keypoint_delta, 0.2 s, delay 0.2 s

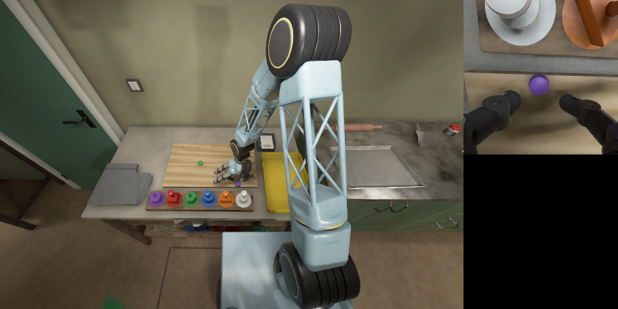R 37 841 496, -4 100 -1, -100 -3 1, 44, tips 0 -35 175, 30 125 157, 0 32 178, -30 124 157. Base. Camera 924, 0 78 62, 100 0 0

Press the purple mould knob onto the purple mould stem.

R500508499506499502497499502t500500500i500500500m500500500r500500500 B500500500
